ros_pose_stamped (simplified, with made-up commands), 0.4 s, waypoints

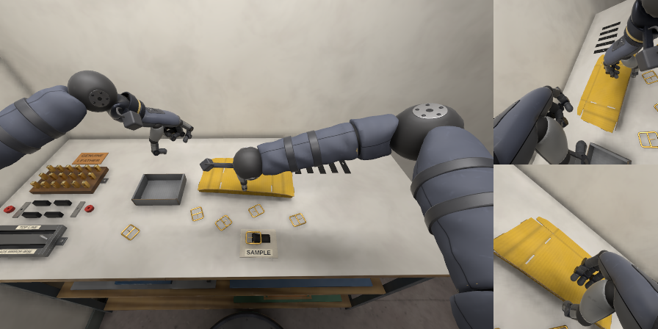R 531 7 83, 0 -1 -100, 100 -2 0, 35, tips 15 22 124, 21 71 125, 4 71 125, -13 72 121, -27 73 110. L 542 201 221, 0 -1 -100, -71 71 0, 34, tips 15 -13 109, 15 -80 110, 7 -43 75, -10 -40 66, -22 -39 60. Base. Head 0 46. Camera 131 0 580, 69 0 -72, 0 -100 0
right_pose: {position: {x: 0.5309, y: 0.0065, z: 0.0828}, orientation: {x: 0.714, y: 0.700, z: -0.001, w: 0.003}}
right_gripper: {position: 0.0345}
right_thumb: {thumb_x: 0.0154, thumb_y: 0.0219, thumb_z: 0.1241}
right_index: {index_x: 0.0209, index_y: 0.0713, index_z: 0.1252}
right_middle: {middle_x: 0.0041, middle_y: 0.0715, middle_z: 0.1251}
right_ring: {ring_x: -0.0128, ring_y: 0.0719, ring_z: 0.1214}
right_little: {little_x: -0.0274, little_y: 0.0734, little_z: 0.1097}
left_pose: {position: {x: 0.5420, y: 0.2015, z: 0.2209}, orientation: {x: 0.384, y: -0.924, z: 0.003, w: 0.002}}
left_gripper: {position: 0.0335}
left_thumb: {thumb_x: 0.0155, thumb_y: -0.0133, thumb_z: 0.1092}
left_index: {index_x: 0.0152, index_y: -0.0802, index_z: 0.1105}
left_middle: {middle_x: 0.0065, middle_y: -0.0434, middle_z: 0.0746}
left_ring: {ring_x: -0.0098, ring_y: -0.0403, ring_z: 0.0662}
left_little: {little_x: -0.0216, little_y: -0.0389, little_z: 0.0597}
base: {forward: 0.0000, left: 0.0000, turn_left: 0.000}
head: {pan: 0.001, tilt: 0.804}

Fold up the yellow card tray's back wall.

right_pose: {position: {x: 0.5307, y: 0.0066, z: 0.0827}, orientation: {x: 0.714, y: 0.700, z: -0.001, w: 0.003}}
right_gripper: {position: 0.0344}
right_thumb: {thumb_x: 0.0154, thumb_y: 0.0219, thumb_z: 0.1245}
right_index: {index_x: 0.0208, index_y: 0.0707, index_z: 0.1253}
right_middle: {middle_x: 0.0042, middle_y: 0.0708, middle_z: 0.1251}
right_ring: {ring_x: -0.0127, ring_y: 0.0720, ring_z: 0.1214}
right_little: {little_x: -0.0273, little_y: 0.0736, little_z: 0.1097}
left_pose: {position: {x: 0.5416, y: 0.2006, z: 0.2209}, orientation: {x: 0.384, y: -0.923, z: 0.003, w: 0.002}}
left_gripper: {position: 0.0337}
left_thumb: {thumb_x: 0.0155, thumb_y: -0.0132, thumb_z: 0.1092}
left_index: {index_x: 0.0152, index_y: -0.0802, index_z: 0.1100}
left_middle: {middle_x: 0.0065, middle_y: -0.0435, middle_z: 0.0746}
left_ring: {ring_x: -0.0098, ring_y: -0.0404, ring_z: 0.0667}
left_little: {little_x: -0.0214, little_y: -0.0389, little_z: 0.0598}
base: {forward: 0.0000, left: 0.0000, turn_left: -0.068}
